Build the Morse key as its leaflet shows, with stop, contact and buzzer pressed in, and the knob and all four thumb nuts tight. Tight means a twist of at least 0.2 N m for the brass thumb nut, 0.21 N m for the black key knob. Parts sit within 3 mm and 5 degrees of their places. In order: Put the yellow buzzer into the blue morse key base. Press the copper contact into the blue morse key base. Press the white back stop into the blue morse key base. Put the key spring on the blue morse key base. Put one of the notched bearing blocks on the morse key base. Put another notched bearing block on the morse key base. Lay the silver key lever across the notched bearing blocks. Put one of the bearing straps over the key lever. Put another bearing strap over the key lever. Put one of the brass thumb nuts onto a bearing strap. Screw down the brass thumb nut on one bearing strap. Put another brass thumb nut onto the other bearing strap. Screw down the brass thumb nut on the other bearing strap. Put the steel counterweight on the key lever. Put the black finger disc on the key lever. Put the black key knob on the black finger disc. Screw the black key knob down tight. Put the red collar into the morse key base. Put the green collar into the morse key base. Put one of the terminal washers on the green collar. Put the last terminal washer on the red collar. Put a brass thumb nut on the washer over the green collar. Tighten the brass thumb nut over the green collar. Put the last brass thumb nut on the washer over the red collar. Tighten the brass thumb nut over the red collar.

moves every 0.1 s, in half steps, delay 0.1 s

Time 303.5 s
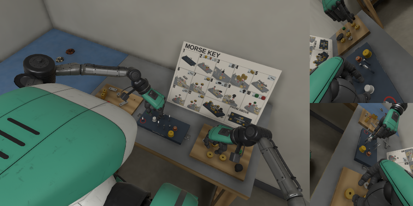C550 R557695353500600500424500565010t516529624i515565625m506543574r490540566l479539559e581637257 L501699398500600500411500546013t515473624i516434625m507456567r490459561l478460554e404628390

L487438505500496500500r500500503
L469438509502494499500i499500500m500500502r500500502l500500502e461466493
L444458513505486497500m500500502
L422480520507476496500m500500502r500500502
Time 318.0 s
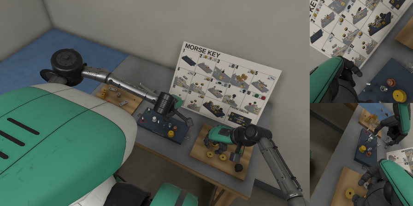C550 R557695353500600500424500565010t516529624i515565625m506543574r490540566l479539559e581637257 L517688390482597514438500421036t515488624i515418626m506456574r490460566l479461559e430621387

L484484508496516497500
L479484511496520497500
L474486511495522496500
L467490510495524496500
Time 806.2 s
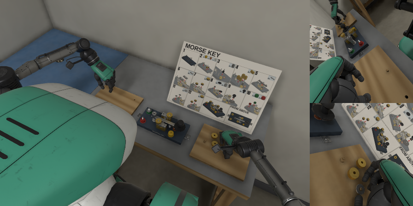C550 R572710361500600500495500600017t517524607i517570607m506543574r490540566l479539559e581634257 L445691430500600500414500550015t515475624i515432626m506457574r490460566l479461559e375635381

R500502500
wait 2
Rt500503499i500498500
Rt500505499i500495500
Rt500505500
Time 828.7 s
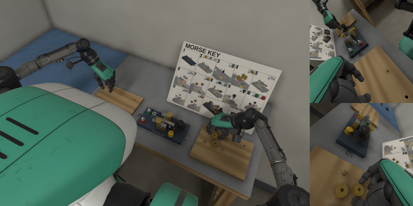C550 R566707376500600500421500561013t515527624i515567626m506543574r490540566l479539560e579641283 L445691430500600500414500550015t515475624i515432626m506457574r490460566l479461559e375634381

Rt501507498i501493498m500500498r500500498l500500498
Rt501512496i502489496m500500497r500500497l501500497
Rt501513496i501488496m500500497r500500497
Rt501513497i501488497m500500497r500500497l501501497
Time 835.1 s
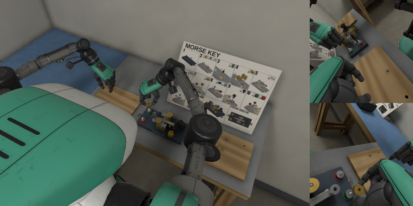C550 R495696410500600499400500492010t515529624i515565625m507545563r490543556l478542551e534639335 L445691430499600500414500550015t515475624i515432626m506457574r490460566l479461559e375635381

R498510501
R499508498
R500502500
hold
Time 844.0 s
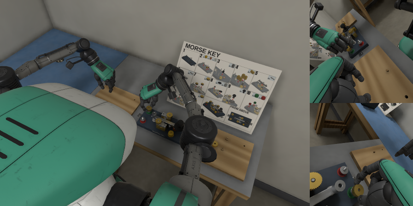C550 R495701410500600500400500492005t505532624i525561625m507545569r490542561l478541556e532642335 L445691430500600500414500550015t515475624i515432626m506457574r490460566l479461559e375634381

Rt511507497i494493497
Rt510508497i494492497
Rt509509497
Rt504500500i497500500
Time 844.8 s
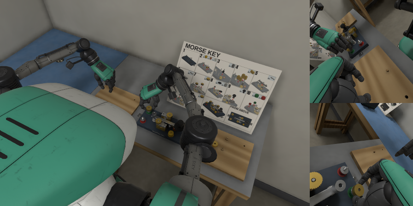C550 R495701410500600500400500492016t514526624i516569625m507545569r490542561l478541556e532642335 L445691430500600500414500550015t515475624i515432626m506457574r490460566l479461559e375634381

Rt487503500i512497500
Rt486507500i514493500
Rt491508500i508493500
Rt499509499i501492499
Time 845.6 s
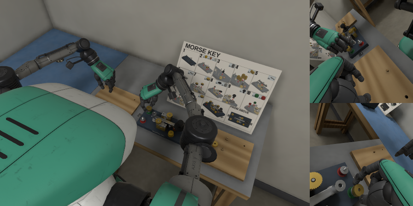C550 R495701410500600500400500492001t501535624i528559626m507545569r490542561l478541556e532642335 L445691430500600500414500550015t515475624i515432626m506457574r490460566l479461559e375634381

Rt509505499i495494497
Rt510505499i494494497
Rt511505498i494494497
Rt511506498i494493497
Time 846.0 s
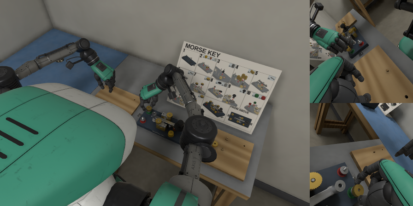C550 R495701410500600500400500492006t506532624i523562625m507545569r490542561l478541556e532642335 L445691430500600500414500550015t515475624i515432626m506457574r490460566l479461559e375634381

Rt511508497i494492497
Rt509509497i495491497
Rt508510497
Rt503499500i498501500
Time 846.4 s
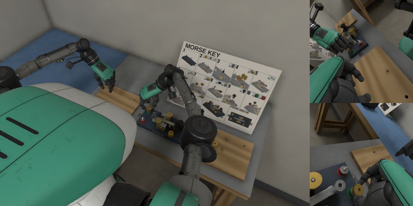C550 R495702410500600500400500492010t514529624i516564625m507545569r490542561l478541556e532642335 L445691430500600500414500550015t515475624i515432626m506457574r490460566l479461559e375634381

Rt501496500i499504500
Rt500495500i500504500
Rt496498500i505502500
Rt490501500i511499500
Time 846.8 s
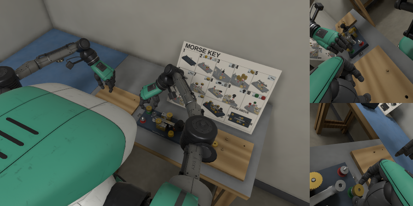C550 R495701410500600500400500492016t513525624i517568625m507545569r490542561l478541556e532642335 L445691430500600500414500550015t515475624i515432626m506457574r490460566l479461559e375634381

Rt486506500i514495500
Rt487507500i511493500
Rt495508499i504492499
Rt503510499i497491498
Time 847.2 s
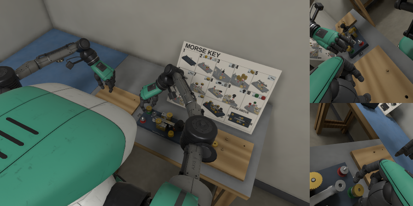C550 R495701410500600500400500492006t498532624i531561625m507545569r490542561l478541556e532642335 L445691430500600500414500550015t515475624i515432626m506457574r490460566l479461559e375634381

Rt509511499i494490498
Rt509506500
Rt509505500i496493498
Rt509505499i495494497
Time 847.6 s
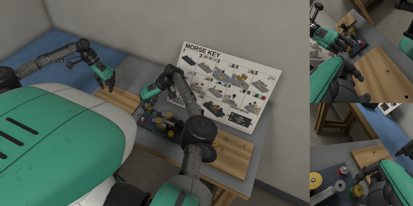C550 R495701410500600500400500492002t502535624i528559626m507545569r490542561l478541556e532642335 L445691430500600500414500550015t515475624i515432626m506457574r490460566l479461559e375634381

Rt510505499i494494497
Rt511505498i494494497
Rt511506498i494493497
Rt511507498i494492497
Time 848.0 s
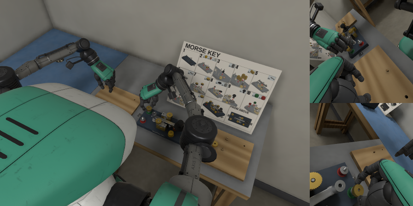C550 R495701410500600500400500492007t507531624i523563625m507545569r490542561l478541556e532642335 L445691430500600500414500550015t515475624i515432626m506457574r490460566l479461559e375634381

Rt510508497i494492497
Rt509509497
Rt504500500i497501500
Rt502497500i499503500
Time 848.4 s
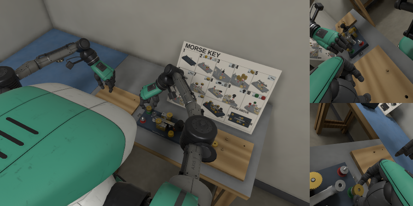C550 R495702410500600500400500492011t514529624i515565625m507545569r490542561l478541556e532642335 L445691430500600500414500550015t515475624i515432626m506457574r490460566l479461559e375634381

Rt501496500i500504500
Rt498497500i503503500
Rt491500500i508500500
Rt486504500i513496500
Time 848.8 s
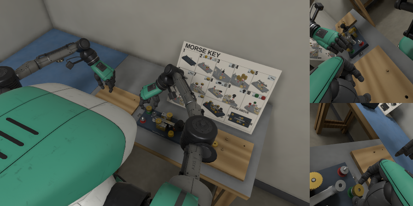C550 R495701410500600500400500492016t511525624i519568625m507545569r490542561l478541556e532642335 L445691430500600500414500550015t515475624i515432626m506457574r490460566l479461559e375634381

R500500500t486507500i513493500
Rt493508500i507493500
Rt501509500i500492499
Rt507510499i495490498
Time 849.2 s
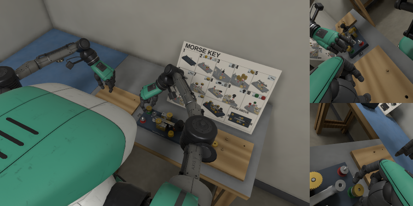C550 R495702410500600500400500492003t499534624i530560625m507545569r490542561l478541556e532642335 L445691430500600500414500550015t515475624i515432626m506457574r490460566l479461559e375634381

Rt508509498i494490497
Rt509505499i495493498
Ri495493497
Rt510505499i495494497
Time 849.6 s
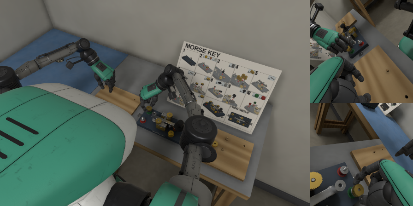C550 R495702410500600500400500492003t502534624i528560625m507545569r490542561l478541556e532642335 L445691430500600500414500550015t515475624i515432626m506457574r490460566l479461559e375634381

Rt510505499i494494497
Rt511506498i494494497
Rt511507498i493493497
Rt511508497
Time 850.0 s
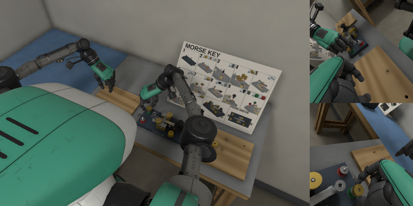C550 R495702410500600500400500492008t508531624i521564625m507545569r490542561l478541556e532642335 L445691430500600500414500550015t515475624i515432626m506457574r490460566l479461559e375634381

Rt509509497i495491497
Rt507510497
Rt502498500i498502500
Rt501495500i500505500
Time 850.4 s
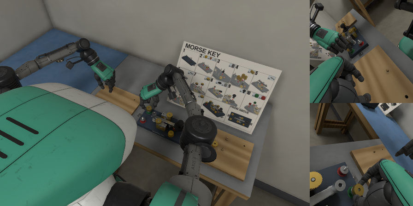C550 R495702410500600500400500492011t515529624i515565625m507545569r490542561l478541556e532642335 L445691430500600500414500550015t515475624i515432626m506457574r490460566l479461559e375634381

Rt499496500i501504500
Rt494498500i506502500
Rt488503500i512497500
Rt486506500i514494500
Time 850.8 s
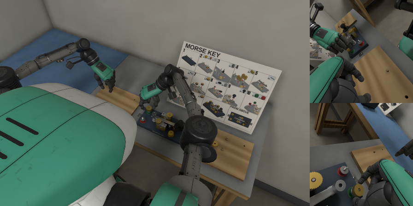C550 R495702410500600500400500492016t508526624i522568625m507545569r490542561l478541556e532642335 L445691430500600500414500550015t515475624i515432626m506457574r490460566l479461559e375634381

Rt490508500i510492500
Rt497508499i502492499
Rt504510499i496491498
Rt508510499i494490498
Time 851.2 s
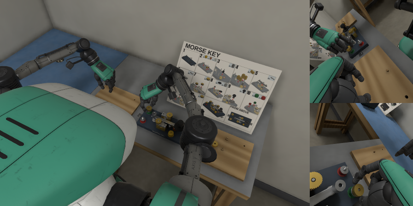C550 R495702410500600500400500492002t500535624i530559625m507545569r490542561l478541556e532642335 L445691430500600500414500550015t515475624i515432626m506457574r490460566l479461559e375634381

Rt509506500i495493498
hold
Rt509505499i495494497
Rt510505498i494494497
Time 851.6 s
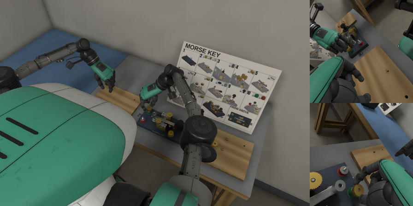C550 R495702410500600500400500492003t502534624i527560625m507545569r490542561l478541556e532642335 L445691430500600500414500550015t515475624i515432626m506457574r490460566l479461559e375634381

Rt511505498i494494497
Rt511506498i494493497
Rt511507498i494492497
Rt510509497i495491497
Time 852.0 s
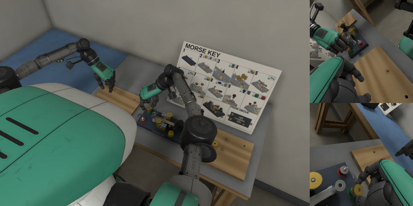C550 R495702410500600500400500492009t510530624i520564625m507545569r490542561l478541556e532642335 L445691430500600500414500550015t515475624i515432626m506457574r490460566l479461559e375634381

hold
Rt503499500i498501500
Rt502496500i499504500
Rt501495500i499504500
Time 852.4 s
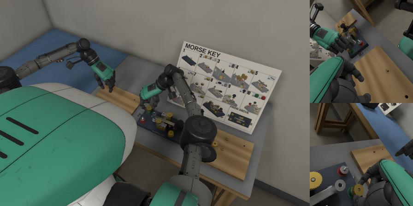C550 R495702410500600500400500492013t514527624i516566625m507545569r490542561l478541556e532642335 L445691430500600500414500550015t515475624i515432626m506457574r490460566l479461559e375634381

Rt497497500i504503500
Rt490501500i509499500
Rt486505500i514495500
Rt487508500i512493500
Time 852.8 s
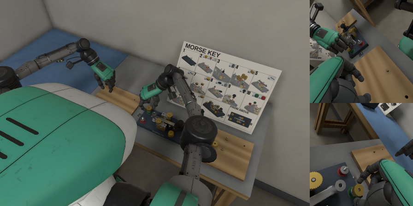C550 R495702410500600500400500492014t505526624i525567625m507545569r490542561l478541556e532642335 L445691430500600500414500550015t515475624i515432626m506457574r490460566l479461559e375634381

Rt494508500i505493500
Rt502509500i498491499
Rt507510499i494490498
Rt509507500
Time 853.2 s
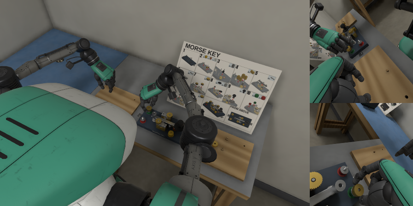C550 R495702410500600500400500492001t501535624i529559625m507545569r490542561l478541556e532642335 L445691430500600500414500550015t515475624i515432626m506457574r490460566l479461559e375634381

Rt509505499
Ri496493497
Rt510505499i495494497
Rt510505499i493494497
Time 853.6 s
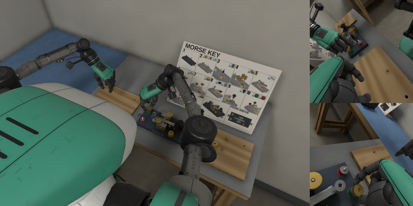C550 R495702410500600500400500492004t503534624i527560625m507545569r490542561l478541556e532642335 L445691430500600500414500550015t515475624i515432626m506457574r490460566l479461559e375634381

Rt511506498i493494497
Rt511507497i493493497
Rt511508497
Ri497491497
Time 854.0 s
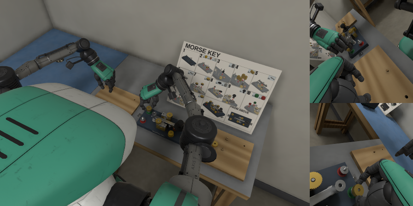C550 R495702410500600500400500492009t510530624i518564625m507545569r490542561l478541556e532642335 L445691430500600500414500550015t515475624i515432626m506457574r490460566l479461559e375634381

Rt504499500i497500500
Rt502497500i498502500
Rt501496500i499504500
Rt499497500i502503500
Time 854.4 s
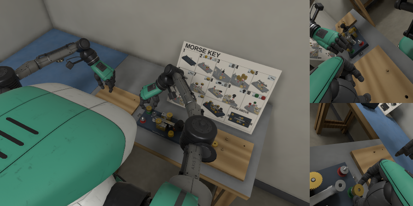C550 R495702410500600500400500492014t514526624i515567625m507545569r490542561l478541556e532642335 L445691430500600500414500550015t515475624i515432626m506457574r490460566l479461559e375634381

R500500500t493499500i507501500
Rt487503500i512497500
Rt486507500i513493500
Rt492508500i509493500
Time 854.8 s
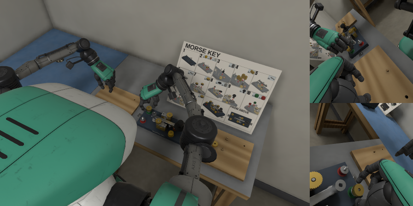C550 R495702410500600500400500492012t502528624i527565626m507545569r490542561l478541556e532642335 L445691430500600500414500550015t515475624i515432626m506457574r490460566l479461559e375634381

Rt500509500i502492499
Rt506510499i496490498
Rt508510499i494490497
Rt508506500i494493498
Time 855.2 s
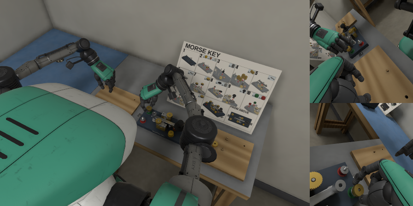C550 R495702410500600500400500492001t501536624i529559625m507545569r490542561l478541556e532642335 L445691430500600500414500550015t515475624i515432626m506457574r490460566l479461559e375634381

Rt508505499
Rt509505499i495494498
Rt510505498i495494497
Rt511506498i494494497
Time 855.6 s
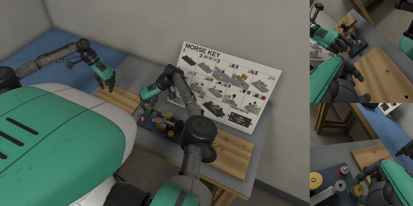C550 R495702410500600500400500492005t504533624i525561626m507545569r490542561l478541556e532642335 L445691430500600500414500550015t515475624i515432626m506457574r490460566l479461559e375634381

Rt511507498i494493497
Rt510508497i494492497
Rt509509497i495491497
Rt508510497
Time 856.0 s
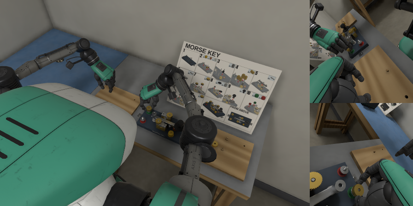C550 R495702410500600500400500492010t511529624i517564625m507545569r490542561l478541556e532642335 L445691430500600500414500550015t515475624i515432626m506457574r490460566l479461559e375634381

Rt504499500i498501500
Rt502496500i499504500
Rt501496500i501504500
Rt496498500i505502500
